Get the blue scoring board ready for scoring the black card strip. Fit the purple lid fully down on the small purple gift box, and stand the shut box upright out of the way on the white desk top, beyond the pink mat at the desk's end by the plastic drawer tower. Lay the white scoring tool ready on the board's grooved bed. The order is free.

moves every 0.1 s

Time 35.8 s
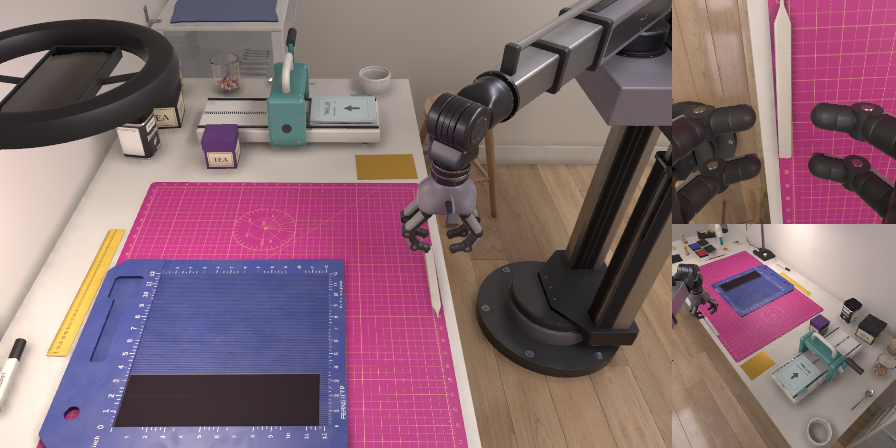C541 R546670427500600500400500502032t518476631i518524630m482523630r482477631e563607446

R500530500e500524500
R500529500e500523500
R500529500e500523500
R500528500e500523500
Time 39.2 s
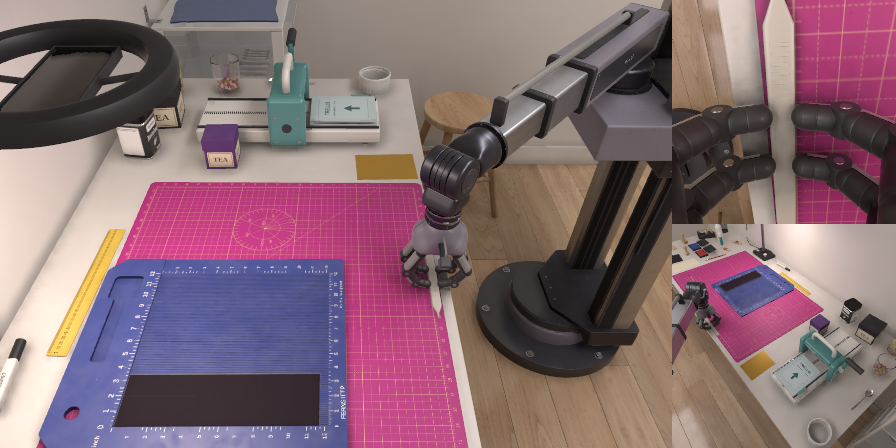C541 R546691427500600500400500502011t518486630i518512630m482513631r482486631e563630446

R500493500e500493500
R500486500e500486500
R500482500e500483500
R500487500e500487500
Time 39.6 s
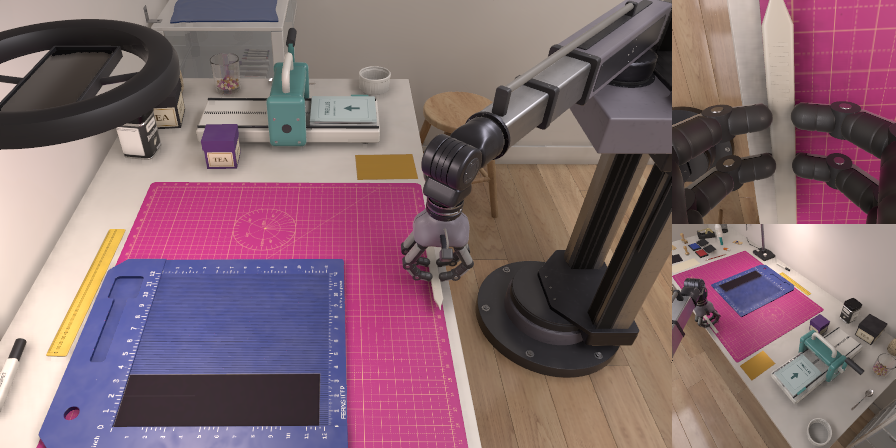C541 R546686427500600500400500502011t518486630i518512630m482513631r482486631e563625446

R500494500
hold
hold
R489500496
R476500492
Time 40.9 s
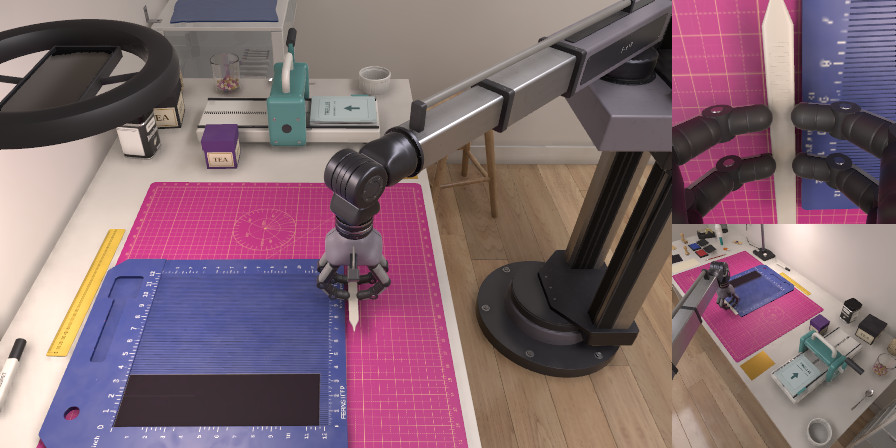C541 R506685414500600500400500501011t518486630i518512630m482513631r482486631e525623430

R451500483500499500500
R450500484
R451500484
R451500484
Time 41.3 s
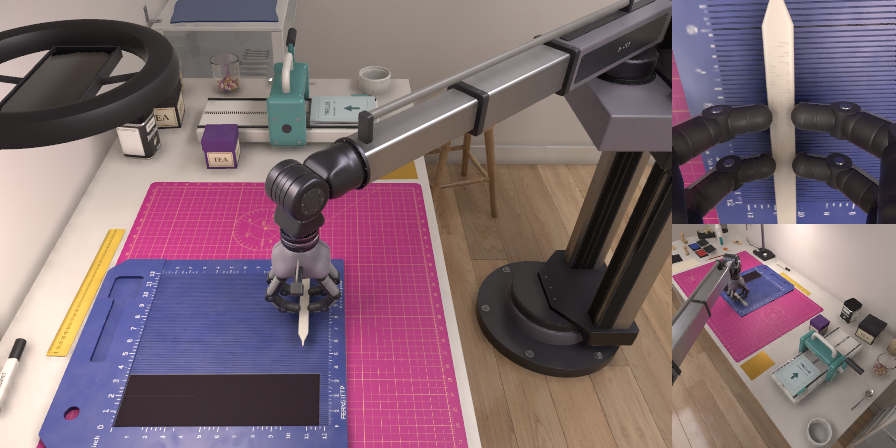C541 R485685407500600501400500500011t518486630i518512630m482513631r482486631e504623422

R460500487499499501500
R469500490
R484500494
hold
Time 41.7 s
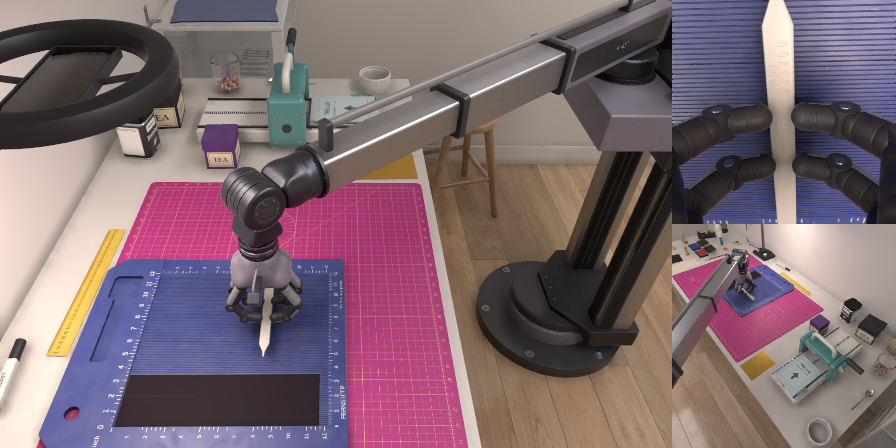C541 R472685402500600500400500499011t518486630i518512630m482513631r482486631e492623418

R500500500
hold
R500501500
R501505500t500501500m500494496e500505499
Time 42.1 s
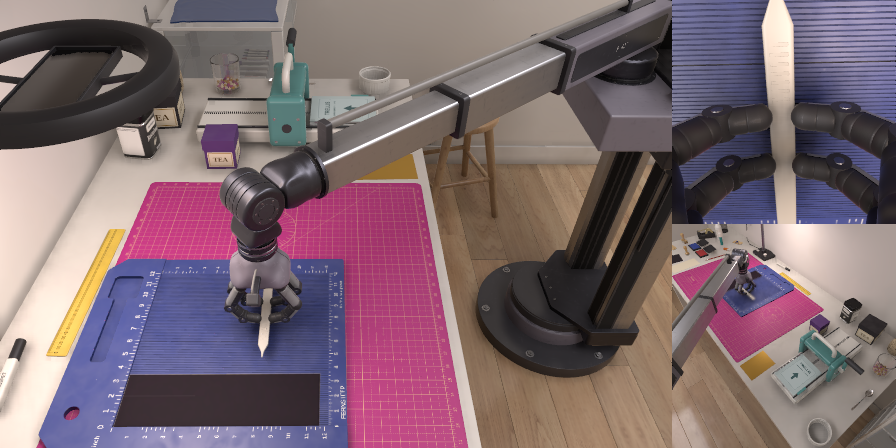C541 R472685402500600500400500499011t518486630i518512630m482513631r482486631e492623418

R500510500e500510499
R500513500e499513499
R500510500t500502499e499510499
hold
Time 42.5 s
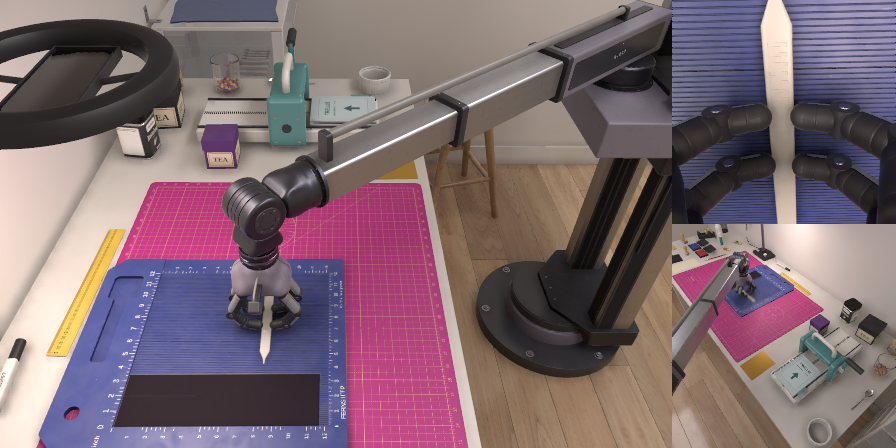C541 R472689402500600500400499499011t518486631i518512630m482513630r482486631e492628418

hold
R500500500
hold
Rm500494497
Rt500501500i500497499m500497499r500503499
Rt500500501i500499500m500499500r500501500
Rt500499500i500501500m500501500r500499500
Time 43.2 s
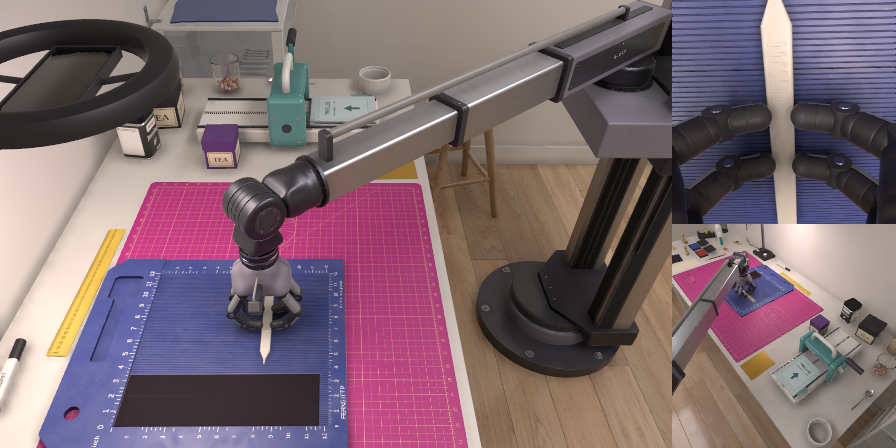C541 R472689402500600500400500499011t518486631i518512631m482513631r482486631e492628418

Rt500498500i500502500m500502500r500498500
Rt500497500i500503500m500503500r500497500
Rt500496500i500504500m500504500r500496500
Rt500492500i500509500m500509500r500492500
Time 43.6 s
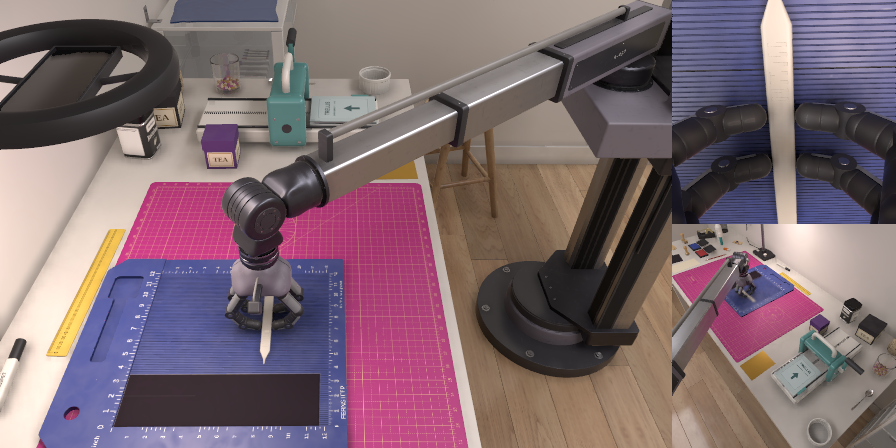C541 R472689402500600500400500499018t518482631i518516631m482516631r482483631e492628418

Rt500488501i500514500m500513500r500487500
Rm500511500
Rt500495500r500494499
Rr500498499
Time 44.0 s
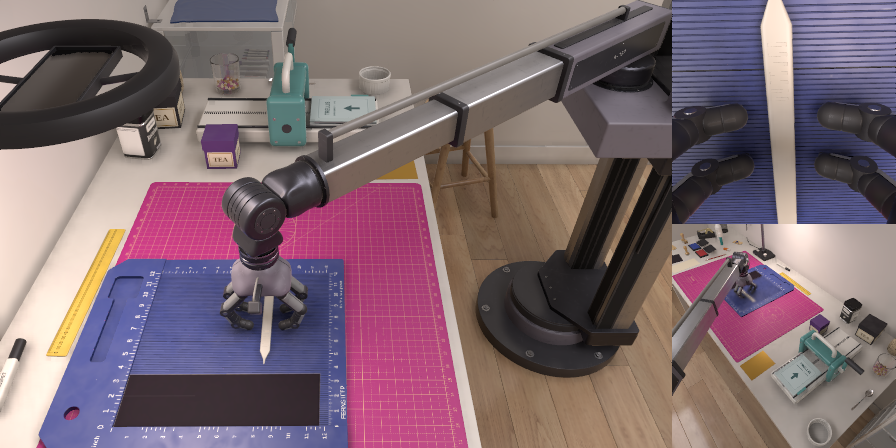C541 R472689402500600500400500499042t518471632i518528631m482528631r482471631e492628418

Rt500500499
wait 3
R500500500
R500496500e499496499
R500489500e499489499
R500480500e499482499
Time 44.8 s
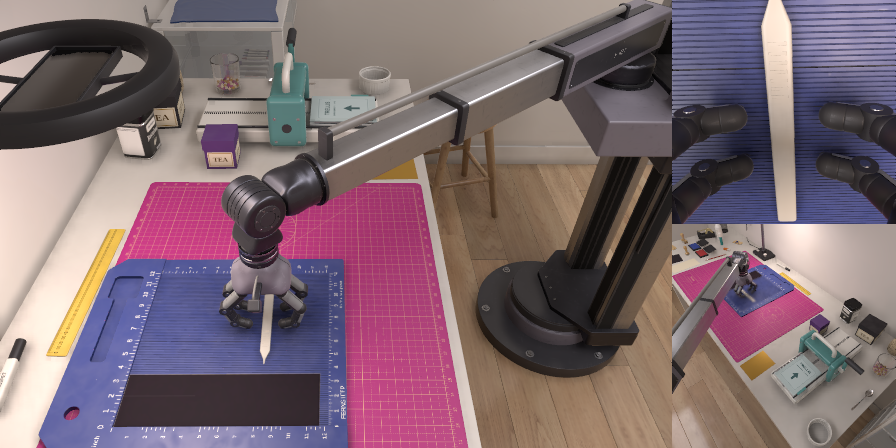C541 R472687402500600500400500499042t518471631i518529631m482529631r482471631e492626418

R500473500e499477499
R500470500e499477499
R500469500e499476499
R500471500e499477499
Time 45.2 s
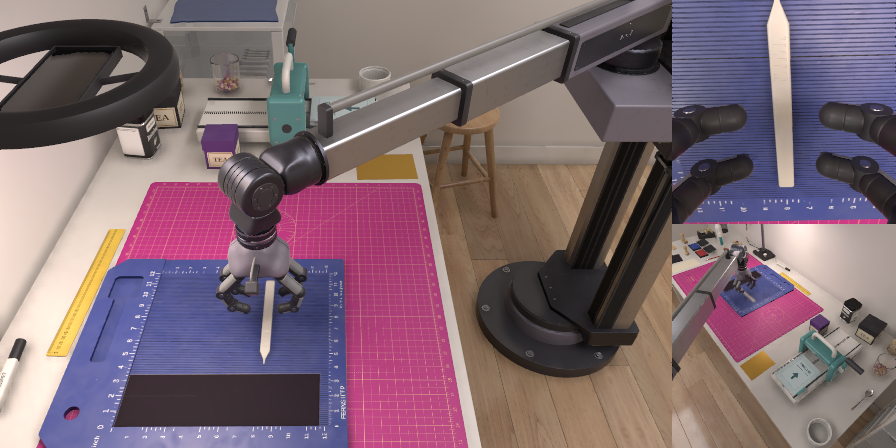C541 R472678402499600500400499499042t518471631i518529631m482529631r482471631e492616418

R500470500e499477499
R500471500e499477499
R500475500e499477499
R500482500e499482499
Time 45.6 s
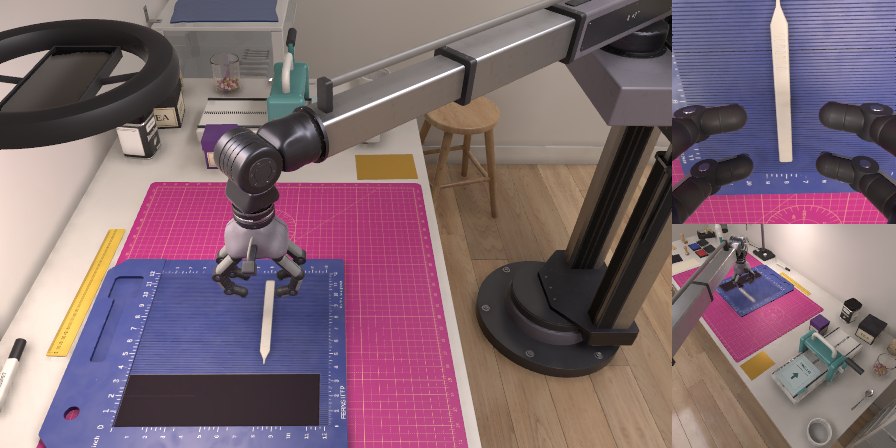C541 R472668402500600500400499499042t518471631i518529631m482529631r482471631e492606418

R500492500
hold
hold
hold
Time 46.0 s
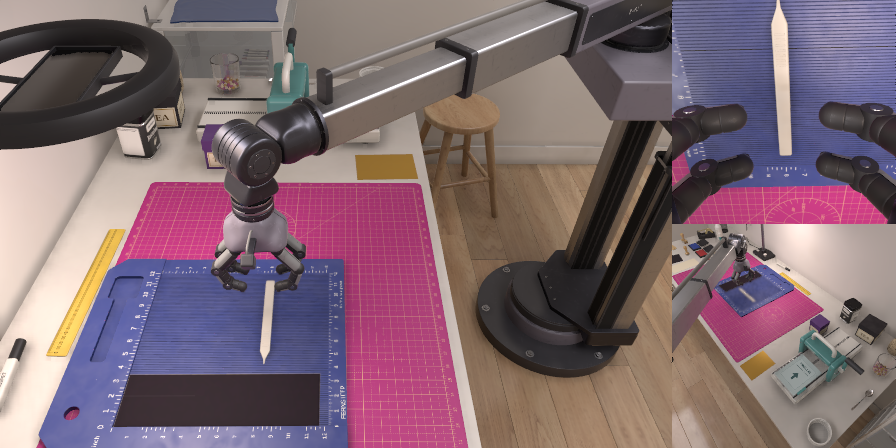C541 R472666402500600500400500499042t518471631i518529631m482529631r482471631e492604418

hold
hold
hold
hold
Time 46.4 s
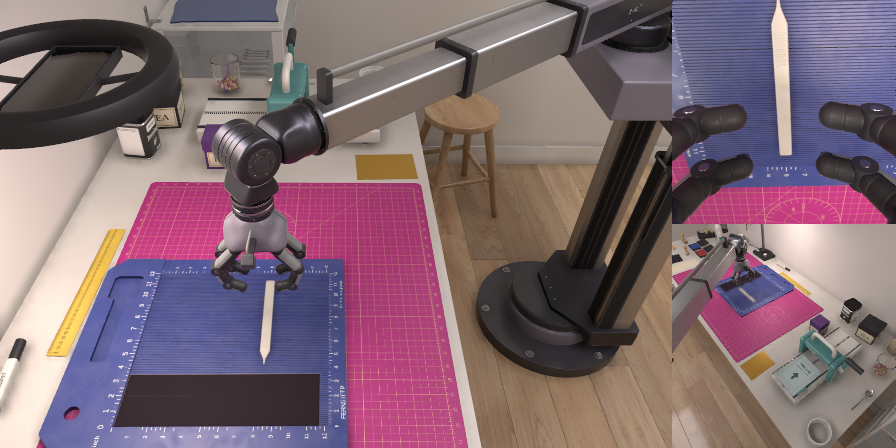C541 R472666402500600500400500499042t518471631i518529631m482529631r482471631e492604418

hold
hold
hold
hold
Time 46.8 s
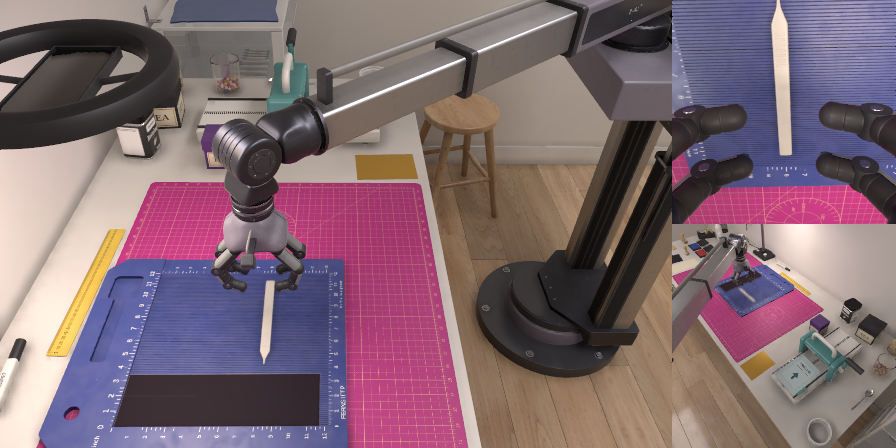C541 R472666402500600500400500499042t518471631i518529631m482529631r482471631e492604418

done
